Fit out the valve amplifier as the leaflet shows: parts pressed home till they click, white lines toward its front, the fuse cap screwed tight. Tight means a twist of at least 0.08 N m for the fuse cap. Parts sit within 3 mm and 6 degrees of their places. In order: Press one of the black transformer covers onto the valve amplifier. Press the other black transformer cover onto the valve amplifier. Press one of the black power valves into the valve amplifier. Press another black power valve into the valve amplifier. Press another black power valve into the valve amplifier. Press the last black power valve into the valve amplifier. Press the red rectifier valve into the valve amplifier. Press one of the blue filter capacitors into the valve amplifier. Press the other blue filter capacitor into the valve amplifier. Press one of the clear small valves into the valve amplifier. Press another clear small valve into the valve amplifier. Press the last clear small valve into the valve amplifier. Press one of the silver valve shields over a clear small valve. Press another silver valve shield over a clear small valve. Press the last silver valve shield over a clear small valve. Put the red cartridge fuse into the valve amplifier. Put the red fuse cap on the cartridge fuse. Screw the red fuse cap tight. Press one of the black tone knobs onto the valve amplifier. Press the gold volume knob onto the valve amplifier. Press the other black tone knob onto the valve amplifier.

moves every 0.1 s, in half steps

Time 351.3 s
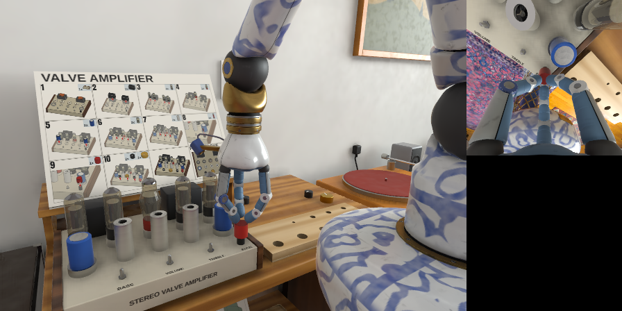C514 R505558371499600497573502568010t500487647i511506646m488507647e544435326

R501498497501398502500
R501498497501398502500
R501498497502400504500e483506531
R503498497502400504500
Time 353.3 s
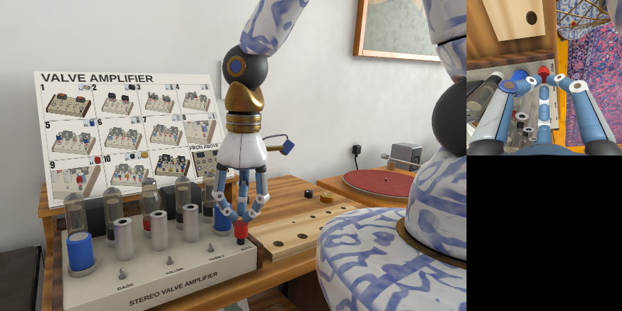C514 R505558371499600497494497400010t500487647i511506646m488507647e555431347

R501512497501442502500e471516523
R503518497500486500500
R500514496500540500500
R501508497499584498500
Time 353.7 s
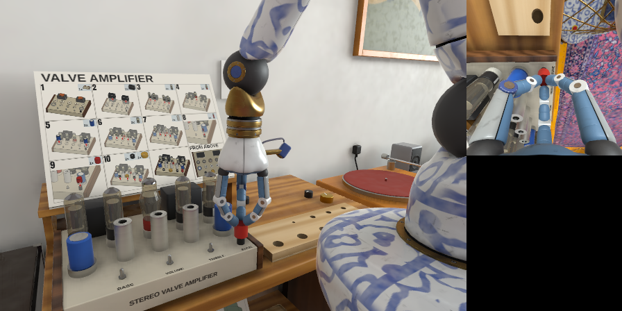C514 R505560371499600497498497400010t500487647i511505646m488507647e553432347

R501506497499602498500i500502501
R500506496499604498500m501499499
R501506497498604496500
R501506497498604496500i501503502
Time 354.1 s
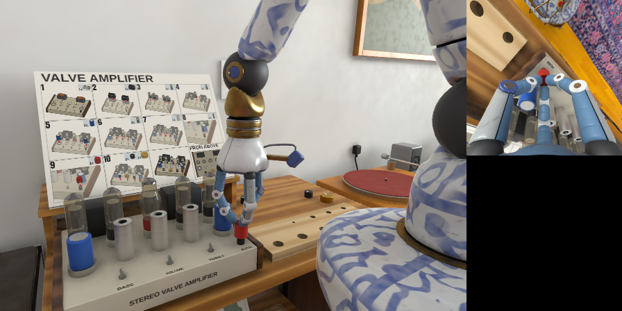C514 R505560372499600497423498437010t500487646i511505646m488507647e552432345

R500506496499606498500i501503502m502498499
R502506495499606498500i501504502e460516493
R502506495498604496500
R502508495500604496500
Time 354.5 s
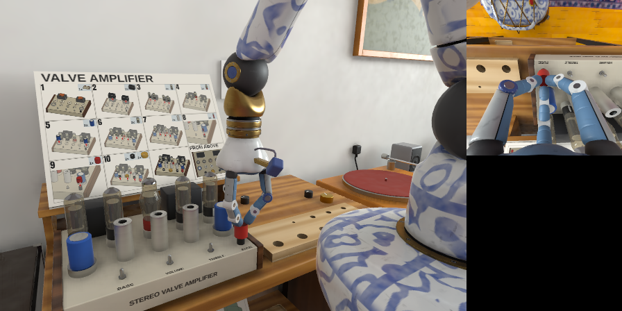C514 R505560371499600497400499510010t500487647i510505646m488507647e550432341

R502508495501604497500i502505502m503498499
R502508495499604498500
R502508495498606496500i503505503m504497499
R502508495498606496500i503506503
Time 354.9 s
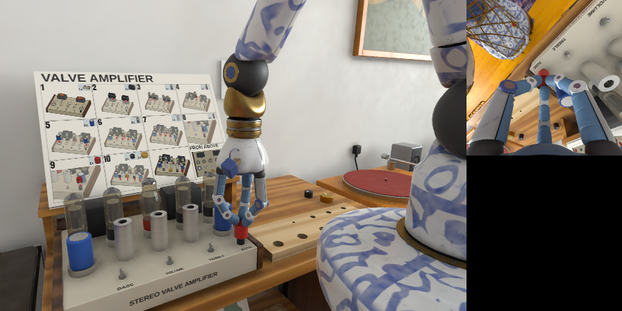C514 R505560372499600498437501577010t500487647i510505646m488507647e548433337

R502508495498604496500e453524485
R502508495498604496500e449526482
R502508495498604496500m504496499e449526482
R502508495499606498500i504506503m505496498
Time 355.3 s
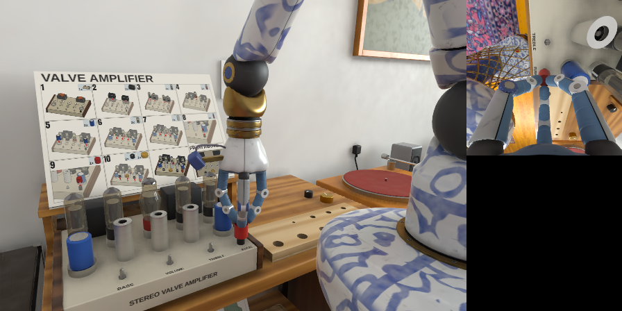C514 R505560372499600497510503599010t500487647i510506646m488507647e545435331

R502508495499606498500
R500508496498604496500
R500508496498604496500
R500508496499604498500i505506504e442538474
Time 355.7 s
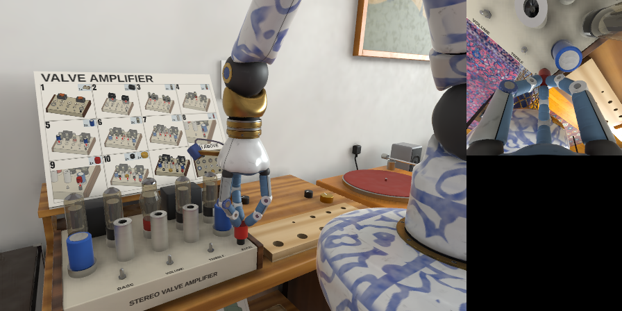C514 R505560371499600497577502564010t500487647i510506646m488506647e541437325

R500508496499604498500e441540472
R500508496501598497500m506497497
R502498495501562497500i506506504
R502488495i506507504
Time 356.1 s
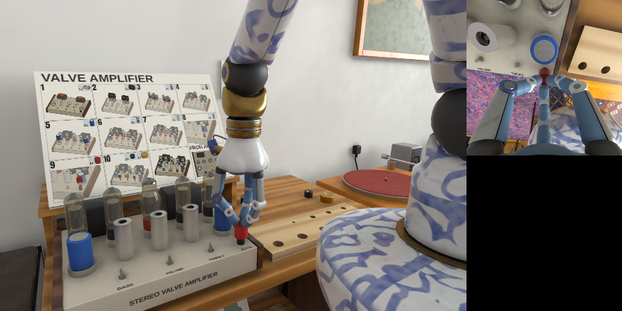C514 R505559371500600498599501513009t500487647i512508648m491505646e538441317

R503488497500506500500
Ri500499500m498502501
Ri497496498m496503502
R501498497i496495497
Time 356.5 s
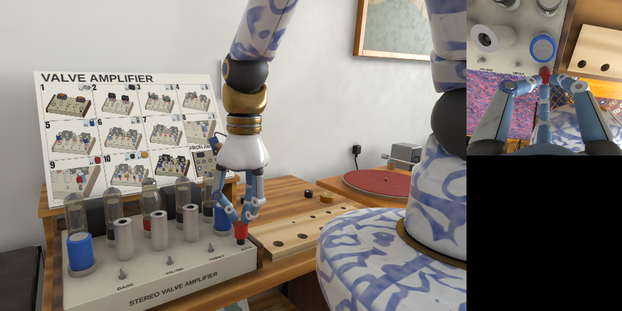C514 R505558371500600497599501512011t500487647i513509648m491505646e539440316

hold
hold
R501498497501456502500
R501498497501414502500
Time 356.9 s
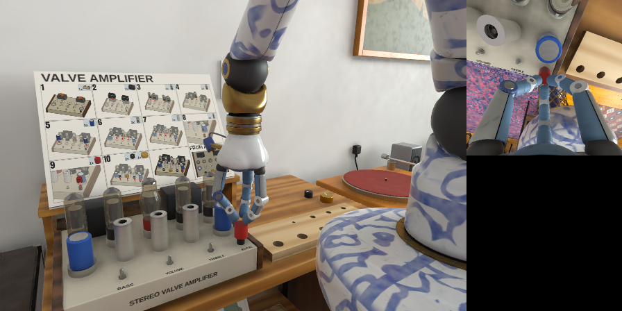C514 R505558371500600497594501534010t500487647i511507647m489506646e539439318

R501496497502400504500
R500498496502398504500
R500498496501400502500
R501498497501400502500e486504538
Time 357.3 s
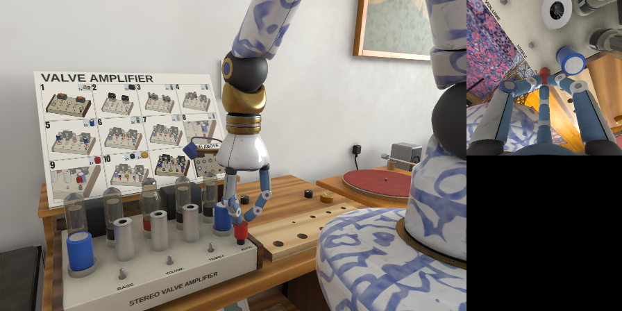C514 R505558371500600497552503586010t500487647i511507647m489506646e544435327

R501498497502400504500
R502498495502400504500
R503498497503398501500
R503498497503398501500
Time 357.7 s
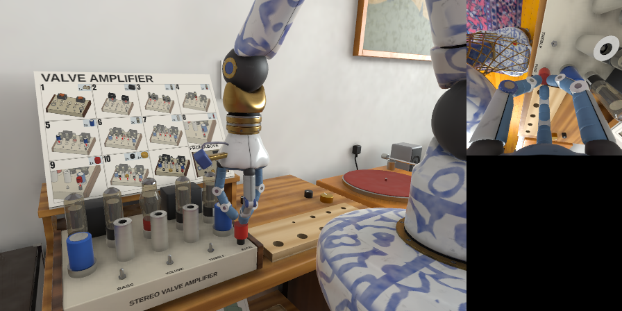C514 R505558371500600498467502594010t500487647i511507647m489506646e548433333

R501498497501400502500
R501498497501400502500e479508528
R500500496501400502500
R502500495501400502500
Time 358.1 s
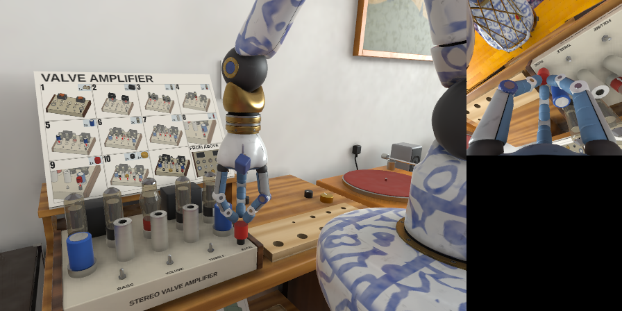C514 R505558371500600497411501545010t500487647i511507647m489506646e550432337

R503500497502400504500
R501500497502400504500
R501500497503398501500
R501500497503398501500
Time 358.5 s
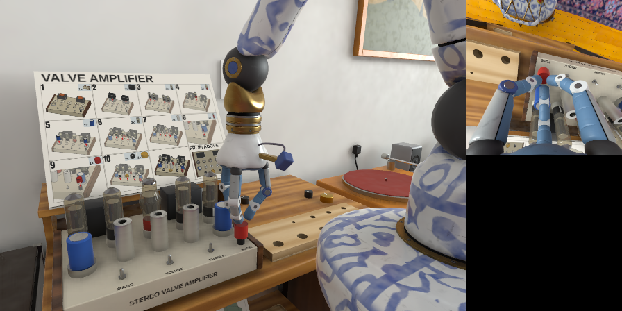C514 R505558372499600497402499479010t500487647i511507647m489506646e552432341

R500500496501400502500e479510524
R503500497501400502500
R501500497503400503500
R501500497503400503500
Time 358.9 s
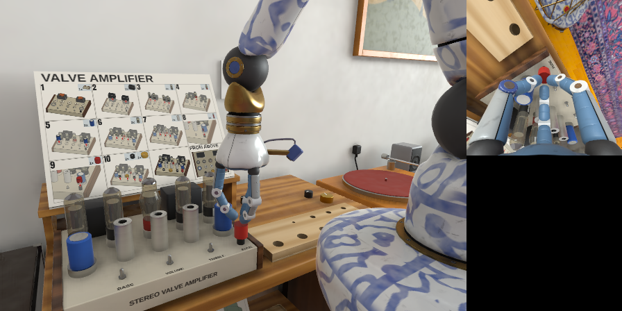C514 R505558372499600498453497412010t500487647i511507647m489506646e553431344

R502500495501398502500
R500502496501406502500
R501510497501442502500
R501518497500488500500
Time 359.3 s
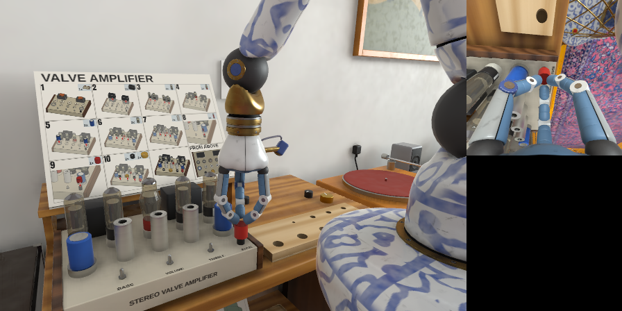C514 R505560371499600497506497400010t500487647i511507647m489506646e554432347

R501514497499544498500e459516511
R501506497501588497500
R501506497501606497500
R503506497499610498500i500501501
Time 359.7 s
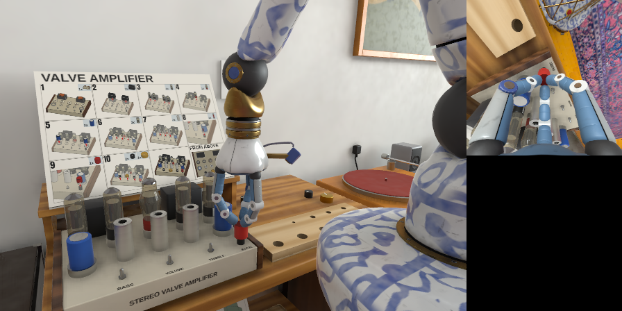C514 R505560372499600497446497416009t500487647i511506646m490507646e551432345

R503506497498610496500m499499501
R503506497498612496500m498499501
R502506495498612496500e458518493
R502508495498610496500
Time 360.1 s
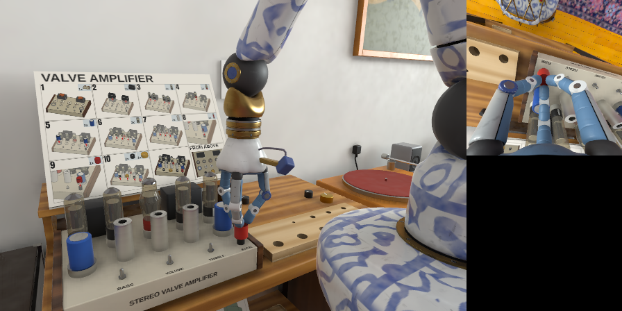C514 R505560372499600497401499484009t500487647i510506646m489506646e550432341

R502508495498610496500i501502501
R503508497498610496500
R504508494498610496500
R504508494498612496500t500501499m498501502e454522482
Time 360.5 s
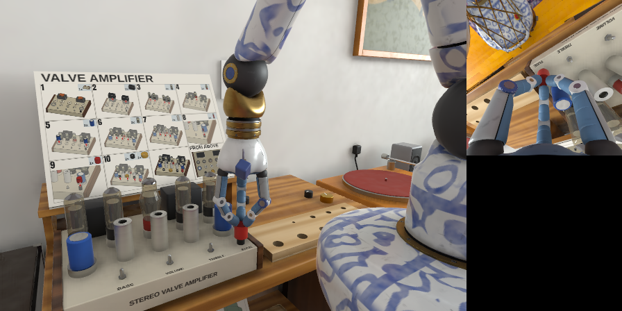C514 R505560372499600497421501562009t500487647i510506646m489506646e548433337

R504508494498612496500
R501508493500610496500i502502502
R501508493498610496500
R502508495499610498500t500500501
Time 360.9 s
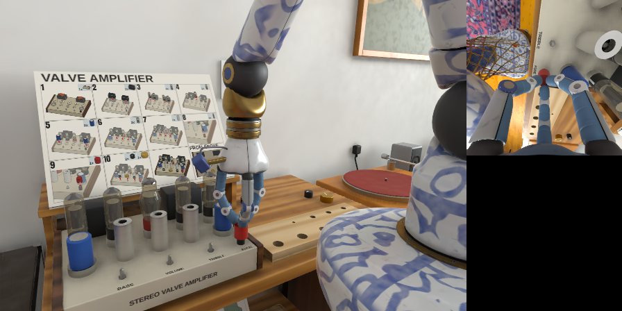C514 R505560372499600497493503600009t500487646i510506646m489507646e544435331

R502510495499610498500e445532477
R501510493498610496500m498500503
R501510493498610496500i503503502
R502510495499612498500
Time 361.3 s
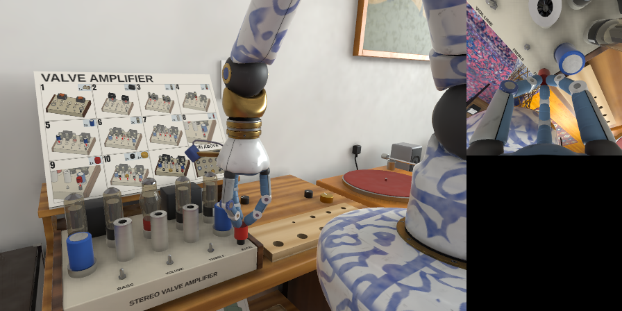C514 R505560372499600497568502573009t500487647i511506646m490506647e540438323

R500510496499612498500m497500502
R500510496499602498500m496500502e440546475
R500500496499564498500e455534486
R500490496500524500500t500500499i503504502m495500502
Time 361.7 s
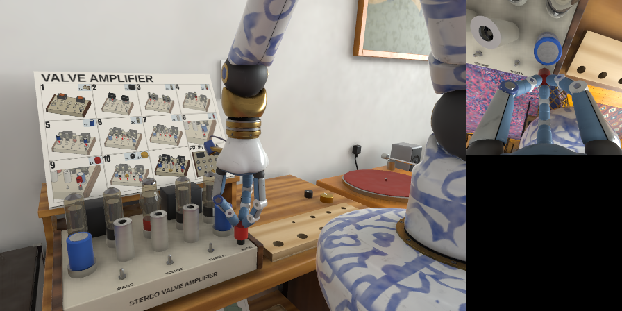C514 R505560371500600497597501522010t500487647i512507647m489506648e536442315

R503488497
Ri500500499m500500499
Ri498498498m502500498
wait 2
Ri499499500
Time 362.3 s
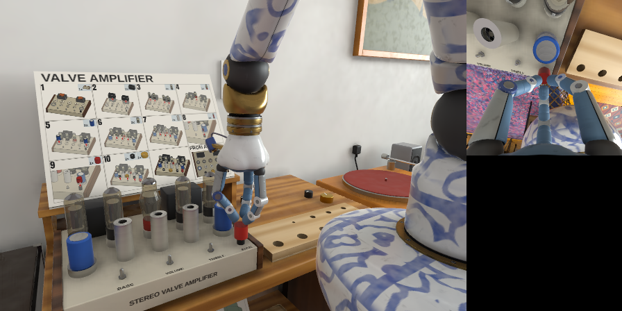C514 R505559372499600497598501521010t500487646i511507646m488506647e537442315

R500498496502492499500
R500498496503454501500
R500500496501414502500
R501498497501398502500
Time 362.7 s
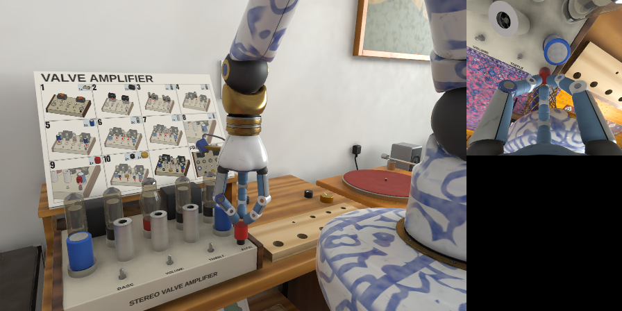C514 R505559371499600498590502544010t500487646i511507646m489506646e540439319

R501498497502394504500e492494549
R502498495502392504500
R502498495501392502500
R501498497501394502500
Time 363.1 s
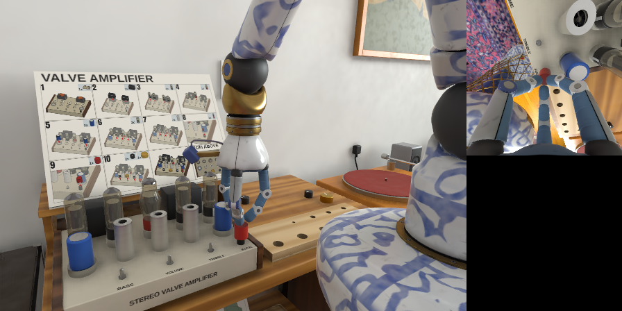C514 R505559371499600497529503596010t500487646i511506646m489506646e544435327

R501498497502394504500
R501498497502394504500
R503498497503394501500e483508531
R503498497503394501500
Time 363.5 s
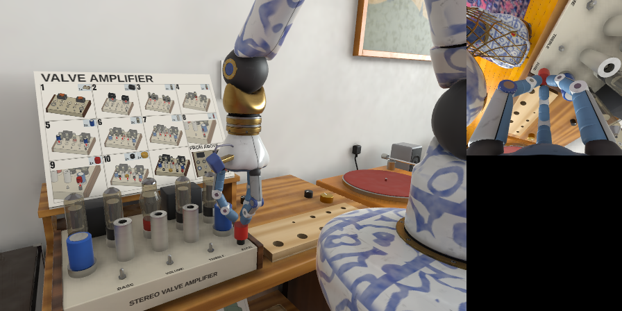C514 R505559372499600498441502581010t500487646i511506646m489506646e548433334

R502500495501392502500
R501500497501392502500
R501498497501394502500
R500498496502394504500e480508525
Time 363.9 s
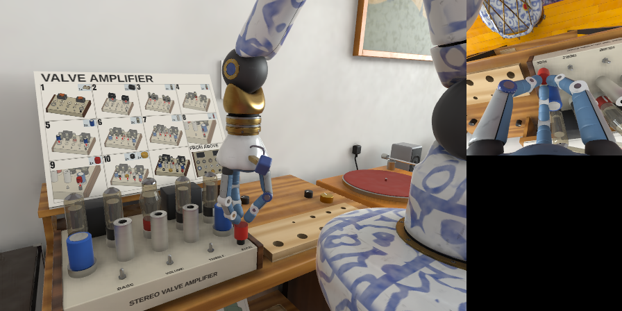C514 R505559371500600497401500512010t500487646i511506646m489506646e550432339

R501500497502394504500
R501500497503394501500
R503500497503392501500
R502500495501392502500
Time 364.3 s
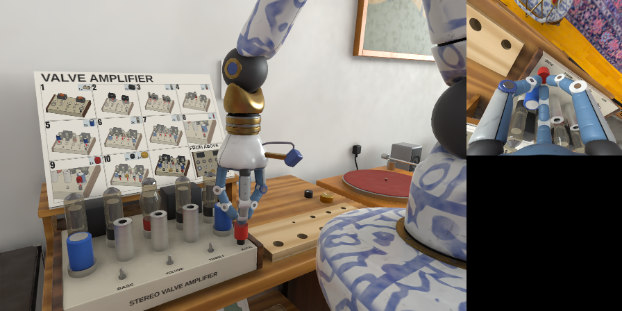C514 R505559371499600497424498435010t500487646i511506646m489506646e552432342

R501500497501394502500
R501500497503394503500
R501502497502400504500
R503510497501438502500
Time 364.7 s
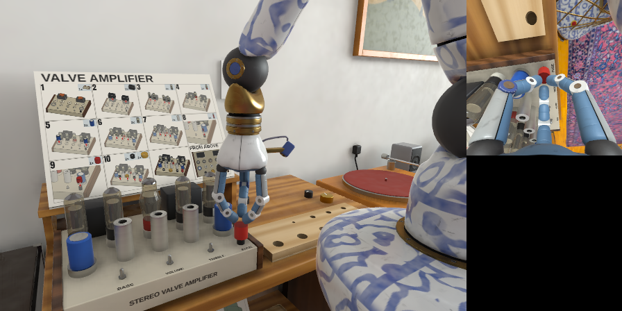C514 R505559371499600497484497401010t500487646i511506646m489506646e553431346

R501518497500486500500e461518516
R500514496499544498500
R500506496501588497500
R501506497501606497500
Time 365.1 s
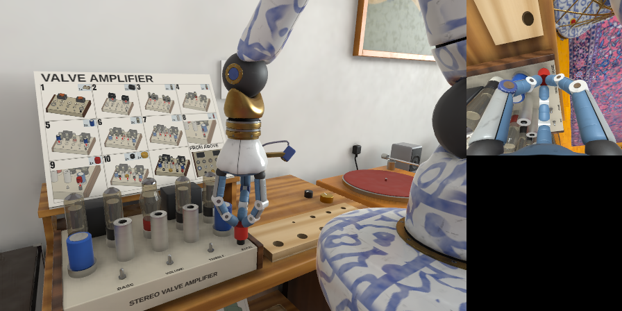C514 R505561371499600497479497402009t500487646i511505646m489506646e551432344

R503506497499610498500i501502501m500500501
R503506497499610498500
R503506497498610496500i501503501m500501501
R502506495498610496500e456518492
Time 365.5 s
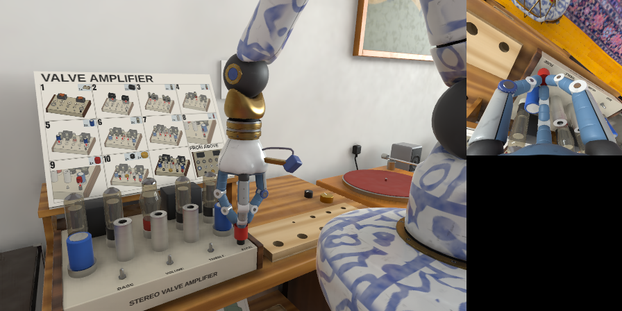C514 R505561372499600498414498448009t500487646i511505646m489506646e550432341

R502506495498610496500i501503501
R502508495498610496500i501502502m499500502
R503508497498610496500t500501500m498500502
R504506494498610496500i502503502e455524486
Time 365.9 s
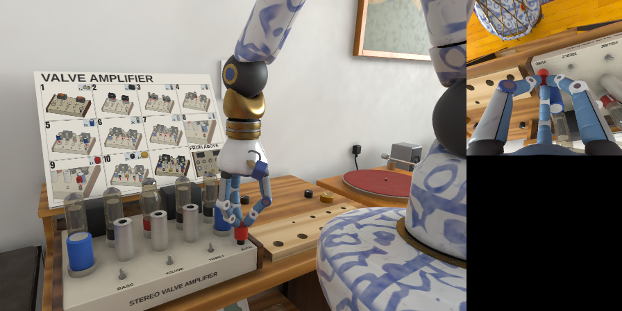C514 R505561372499600498407500537009t500486647i510506646m491507646e547433337

R504508494498610496500m497500502
R502508495498610496500
R502508495498610496500m497499502e449528482
R502508495498610496500e448530478
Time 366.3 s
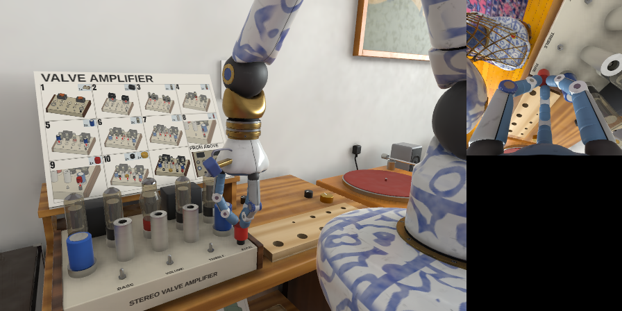C514 R505561372499600497464502593009t500487646i510507646m490507646e544435330

R501508493499610498500m496499502e448532478
R501508493499610498500i503502502e445534477
R501510493498610496500
R501510493498610496500i504501502m495498502
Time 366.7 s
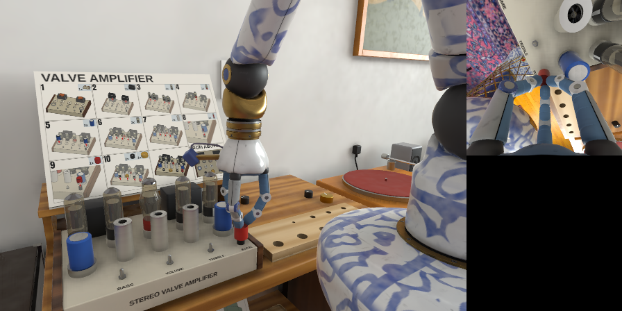C514 R505561372499600497535503594009t500487646i510507646m490507646e539438322

R502510495499610498500
R501510493499610498500
R501508493499602498500i505502502e443548476
R501498493499564498500m494498502
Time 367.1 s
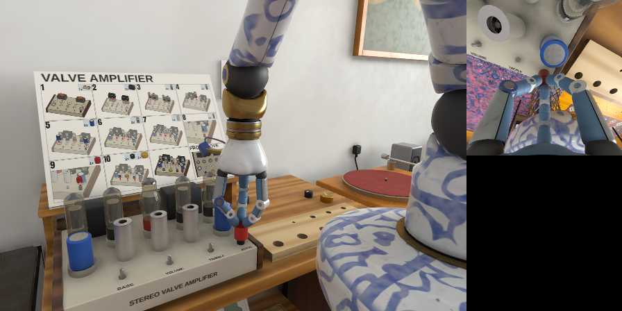C514 R505561372499600498595502530008t500487646i511504646m490506646e535443314

R503488492
R503488497500506500500
Ri498500499m502501499
Ri497499499m503502499
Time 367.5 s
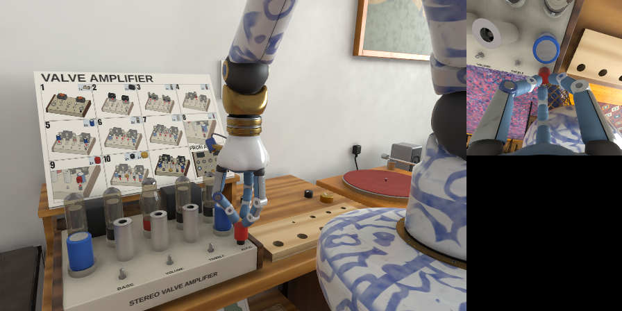C514 R505559371499600497598501520014t500487646i514508648m486505648e535444312

hold
Rm502501499
hold
R500498496500492500500
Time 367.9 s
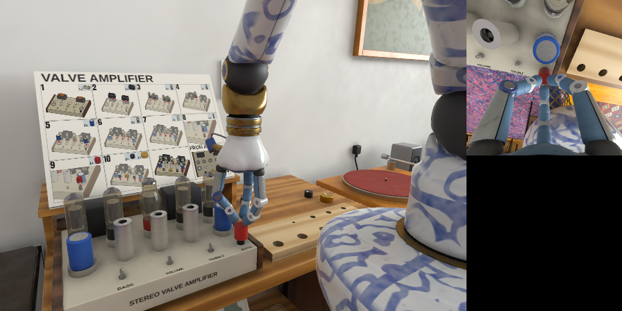C514 R505559371499600497598501521010t500487646i512507647m489507646e535444312

R500498496501454502500
R501498497502414504500
R503498497502396504500
R502498495503392501500
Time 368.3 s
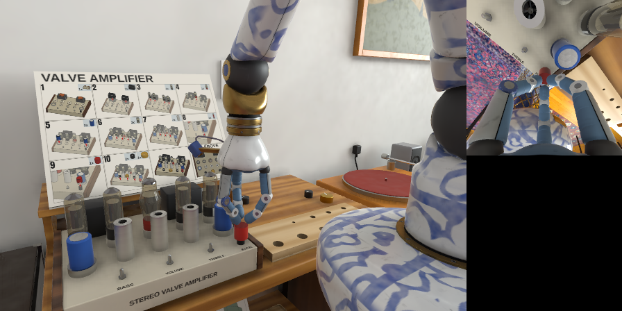C514 R505559371499600497566503576010t500487646i512507647m489507646e539439319

R500498496503392501500e491498547
R501498497502394504500
R501498497502394504500
R501498497501392502500e485502541
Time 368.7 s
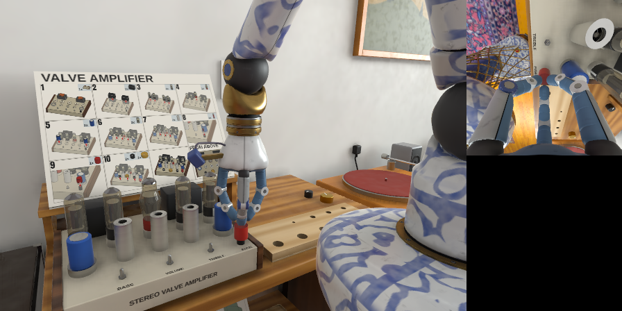C514 R505559371499600497489502599010t500487646i512507647m489507646e544435327

R503498497501392502500
R503498497501394502500t500497500i502501500m497501500
R503498497502394504500t500491500i507504500m492504500
R500500496502400504500t500497500i502501500m498501500
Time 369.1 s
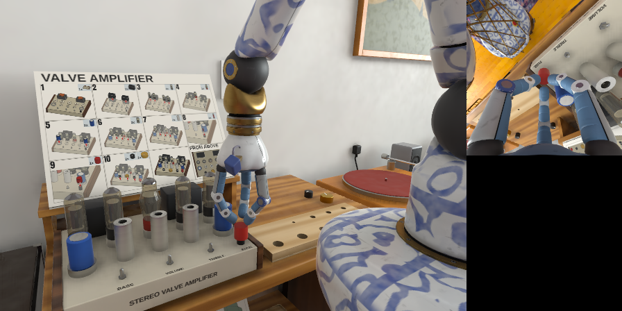C514 R505559371499600497426501567015t500484646i513508647m487508646e548433334

R500500496503438501500t500494500i505503500m495503500
R501498497502480499500t500494500i506503500m494503500
hold
hold
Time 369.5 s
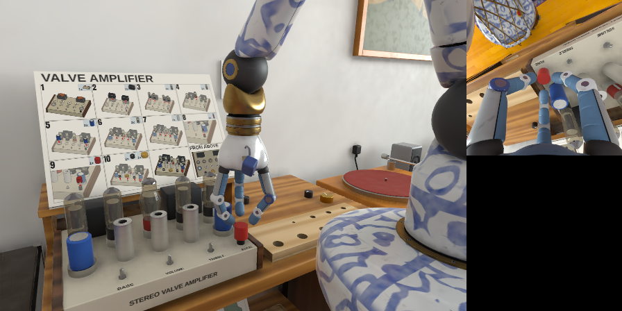C514 R505559371499600498410500544030t500477646i519511647m480511646e549433336

hold
R502502495
R503514497
R501528497e446526510
